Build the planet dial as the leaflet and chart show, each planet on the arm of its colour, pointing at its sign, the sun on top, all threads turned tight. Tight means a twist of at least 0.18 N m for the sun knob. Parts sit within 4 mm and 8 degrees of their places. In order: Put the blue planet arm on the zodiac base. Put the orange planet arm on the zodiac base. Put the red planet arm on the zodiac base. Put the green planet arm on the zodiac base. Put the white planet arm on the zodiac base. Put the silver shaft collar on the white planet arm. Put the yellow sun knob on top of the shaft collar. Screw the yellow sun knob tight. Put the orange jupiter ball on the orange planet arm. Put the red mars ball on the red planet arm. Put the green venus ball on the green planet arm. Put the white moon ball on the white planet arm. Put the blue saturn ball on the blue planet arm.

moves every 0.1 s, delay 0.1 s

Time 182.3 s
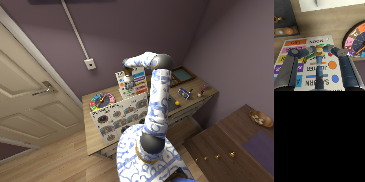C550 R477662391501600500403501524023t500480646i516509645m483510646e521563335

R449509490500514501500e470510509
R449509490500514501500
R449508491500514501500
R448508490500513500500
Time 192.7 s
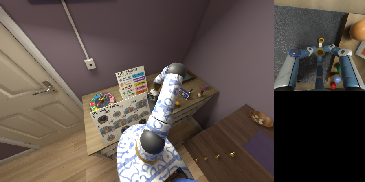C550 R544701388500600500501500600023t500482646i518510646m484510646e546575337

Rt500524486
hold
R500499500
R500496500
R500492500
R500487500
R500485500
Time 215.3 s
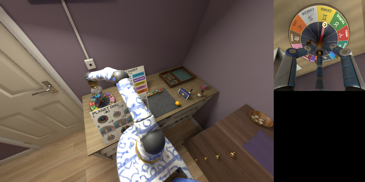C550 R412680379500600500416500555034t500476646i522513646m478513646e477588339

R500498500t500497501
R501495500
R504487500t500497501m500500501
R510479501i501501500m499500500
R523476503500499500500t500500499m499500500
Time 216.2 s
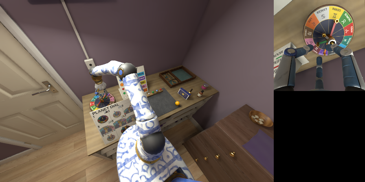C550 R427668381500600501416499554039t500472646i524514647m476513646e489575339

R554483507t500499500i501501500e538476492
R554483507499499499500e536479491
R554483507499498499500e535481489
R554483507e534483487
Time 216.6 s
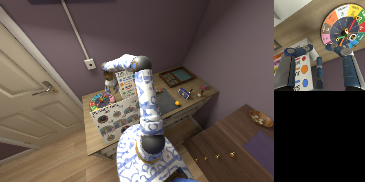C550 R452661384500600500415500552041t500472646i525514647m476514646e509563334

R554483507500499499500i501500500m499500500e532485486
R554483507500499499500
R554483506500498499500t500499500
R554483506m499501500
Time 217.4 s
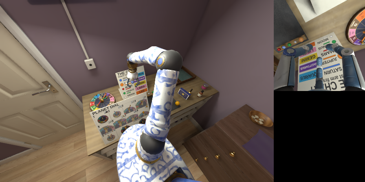C550 R495647388499600500413499549044t500470646i526515647m474515646e530553322

R552503499500499499500m499500500
R551513495
R550520492500499500500t500499500i501500500
R550523491500498500500
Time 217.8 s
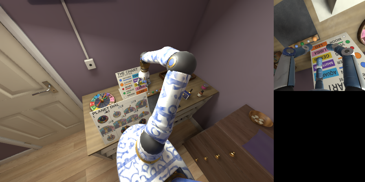C550 R517648388500600500412500547045t500470646i526515647m474515646e539552317

R551524491m499501500
R550524490500499499500
R550523490500499499500t500499500i501501500
R550523490500499499500e526511495
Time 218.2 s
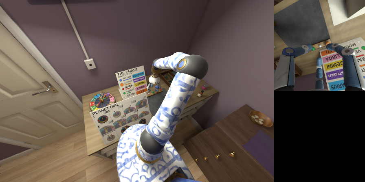C550 R538658383500600500411500545047t500469646i527515647m473516646e548554314

R551524490500499500500e527513495
R551524490500499500500e525514496
R550523491500499499500t500499500m499501500e524515496
R550523491500498499500
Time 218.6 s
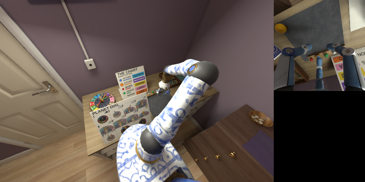C550 R562669378499600500410500543048t500468646i528516647m472516646e562561312

R550524490i501501500
R551524490501499499500
R550523490501499499500
R548522491
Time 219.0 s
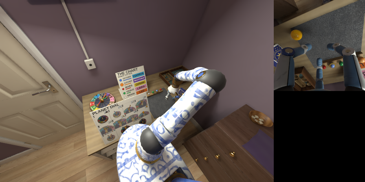C550 R583680374500600500409500541050t500467646i529517647m471517647e573569310

R544521491500499499500
R534516493
R522510496
R511505498
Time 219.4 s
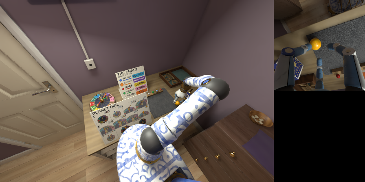C550 R600687370500600499408500540050t500467646i529517647m471517647e579577309

hold
hold
hold
hold
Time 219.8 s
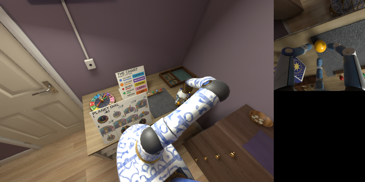C550 R602688370500600500408501540050t500467646i529517647m471517647e580577309

R499504500500499500500
R499510499
R499514499
R499515500
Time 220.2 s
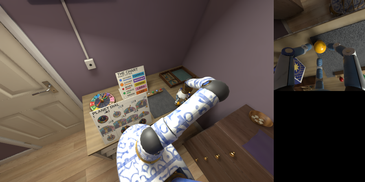C550 R601690370500600500408501539050t500467646i529517647m471517647e580578309

R499512500
R500508499
R500504499
R500501500
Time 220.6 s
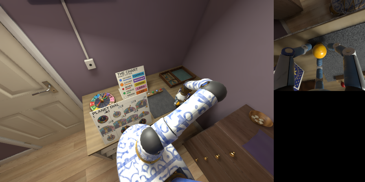C550 R601695370500600500408501539050t500467646i529517647m471517647e581581311

hold
Rt500502500i497498500m502498500
Rt500504500i495497500m504497500
hold
Rt500504500i495497500m504498500
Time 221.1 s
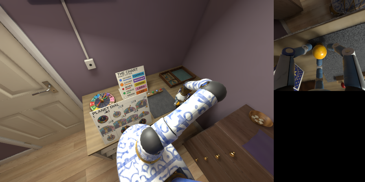C550 R601696370500600500408501539046t500469646i527516647m473515647e581581311

Rt500504501i495497500m504498500
Rt500504500i499499499m504498500
Rt500504499i493496497m506497498
Rt500514494i480488490m519489491
Rt500518491i474485486m524486486
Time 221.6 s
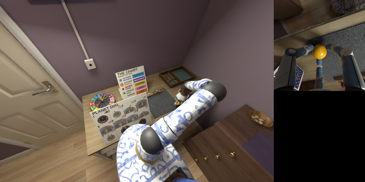C550 R601696370501600500408501539039t500473647i524514647m476514647e581581311

Ri476486487m523487487
hold
hold
Rt500517493
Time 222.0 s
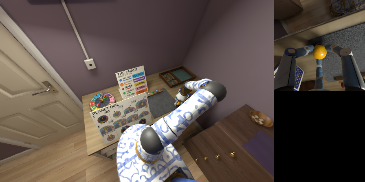C550 R601696370500600500408501539036t500474646i522513646m478513646e581581311

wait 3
R500499500
R500496500
R500492500
R500487500
R500484500
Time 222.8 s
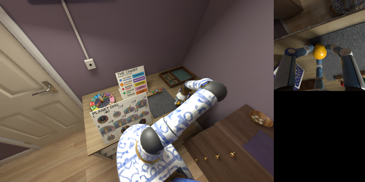C550 R601694370501600500408501539036t500474646i522513646m478513646e580580310

R500485499t500518492i475485486m524487487
R500488500t500521490i472484483m527485484
Rt500523489i469482481m530484482
Rt500525488i468481479m531483480
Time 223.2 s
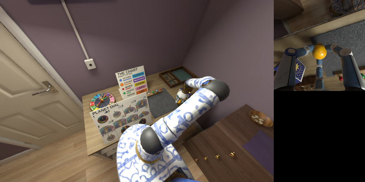C550 R601688370501600500408501539036t500474646i522513646m478513646e579577309

hold
hold
R492497501500497500500e501499498
R483495503500494500500e498496499
R469493506500489500500
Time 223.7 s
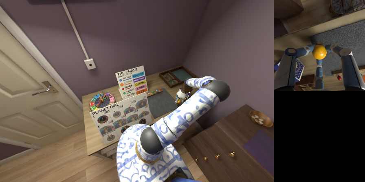C550 R599688370500600500407501536035t500474646i522513646m478513646e579577308

R458491509500484500500
R450489510500482500500
R448488510500481501500
R447488510500480501500
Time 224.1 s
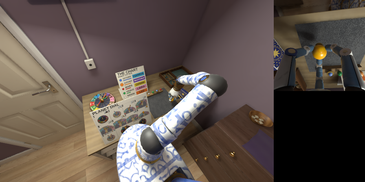C550 R581684374501600500401501514035t500474646i522513646m478513646e574571311

R446488510500480500500
R446488510500480500500
R447488510499481501500
R447488511499481501500
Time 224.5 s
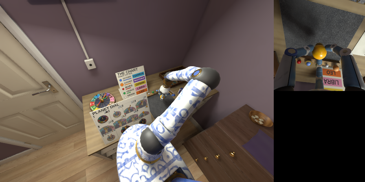C550 R556679379501600500402501482035t500474646i522513646m478513646e564566316

R447488511500480500500e485498513
R447488511500480500500
R447488510500481501500
R447489510500481501500
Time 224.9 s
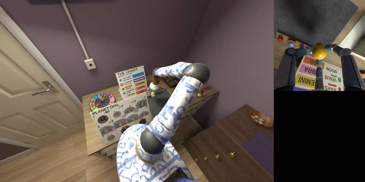C550 R536674384501600500410501457035t500474646i522513646m478513646e559565320

R446488510500480501500
R447489510500480500500
R447490508500480500500
R446493504500481501500e481507517
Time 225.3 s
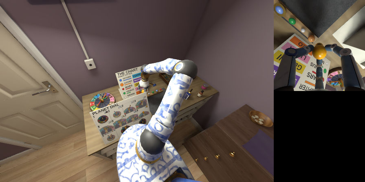C550 R514670388501600500426500433035t500474646i522513646m478513646e551566327

R445495499500481501500e480507516
R446497496500481500500e477507515
R446498494501480500500e475507515
R445500493500480501500
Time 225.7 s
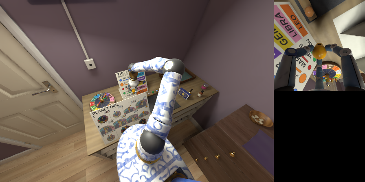C550 R491668388501600500447500415035t500474646i522513646m478513646e541568335

R445500493500481501500
R445500493500481500500
R445499493501480501500
R446499493500480501500
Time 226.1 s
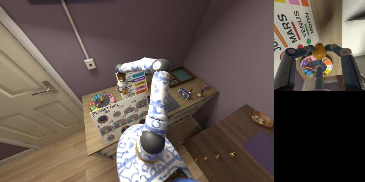C550 R464668385501600500478500403035t500474646i522513646m478513646e525574342

R446499494500481501500
R445499493500481500500e464518511
R445499493501481501500
R446500493501481501500
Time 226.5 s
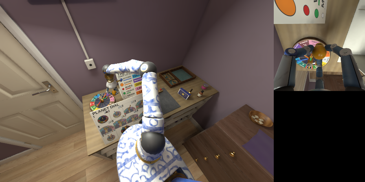C550 R441669383501600499506499400035t500474646i522513646m478513646e509581347

R446499493501480501500
R447499494501481501500
R452499495500483501500
R464500496500487500500
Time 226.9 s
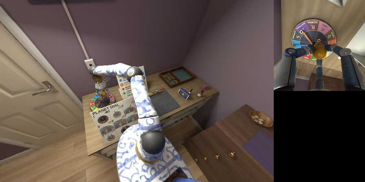C550 R419668380500600499533499406035t500474646i522513646m478513646e491589347

R477500497501492500500
R489499498501496501500
Ri468482480
hold
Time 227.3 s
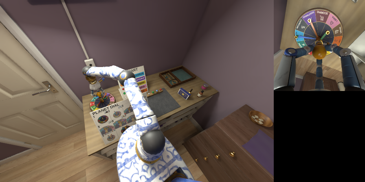C550 R413669379500600500541500409035t500474646i522513646m478513646e485592345

hold
hold
R499500500
R498501499
R497503498
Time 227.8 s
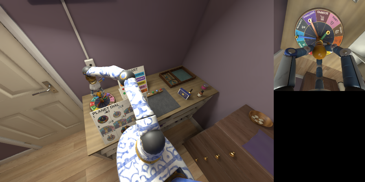C550 R412669379500600500540500409035t500474646i522513646m478513646e484592345

R497505499
R498505500
R500504500500502500500
R500503500500513500500e500503501
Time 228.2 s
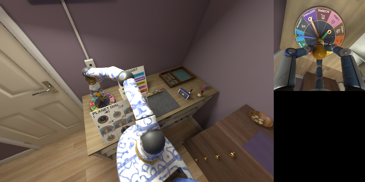C550 R411670379500600500540500408035t500474646i522513646m478513646e483593345

R500503500500526500500
R500503500500540500500
R500503499499549499500
R500503499499554499500
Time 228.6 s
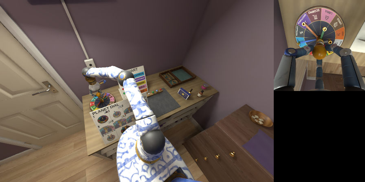C550 R411670379500600500498500400035t500474646i522513646m478513646e483592345

R500503499499555500500e497495497
R499501500500554500500
R499501500499554500500
R499501499499554500500
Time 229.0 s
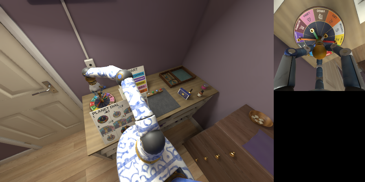C550 R411671379500600500428500431035t500474646i523513646m478513646e481589343

R499501499500554500500e496495496
R499501499500554500500
R499501499499555500500
R498501499499555500500
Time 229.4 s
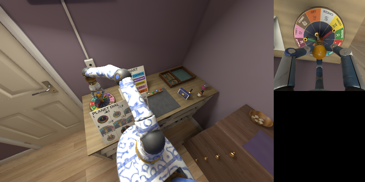C550 R412671379500600500401500512035t500474646i522513646m478513646e479586340

R498501499499554500500
R498501499500554500500
R498501499500554500500e495496495
R498501499499554500500
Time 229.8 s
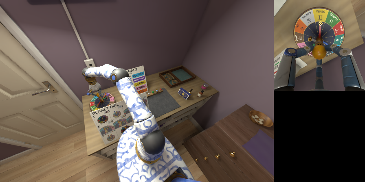C550 R412670379500600500439500579035t500474646i522513646m478512646e476583337

R498501499499554500500
R498501499500554500500
R498501499500554500500
R498501499499554500500
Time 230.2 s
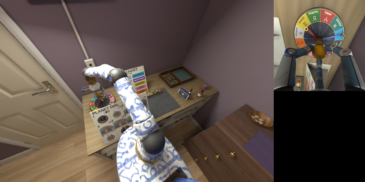C550 R412670379500600500503500600035t500474646i522513646m478513646e474582335

R498501499499554500500
R498501499500554500500e493497494
R498501498500554499500
R498501499499554500500
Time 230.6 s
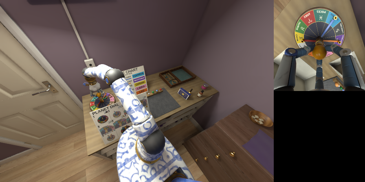C550 R412671379500600500579500561035t500475645i522514646m478513646e471580331

R498501499499554500500
R498501499500554500500
R498501498500553500500
R498501498499546500500e494500495
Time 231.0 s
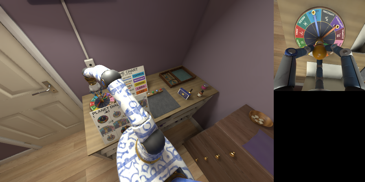C550 R412670379500600500599500488035t500475645i522514646m478514646e467578327

R498501499499536500500i468482480m530481481
R498501499500520500500
R498501498500507500500
hold
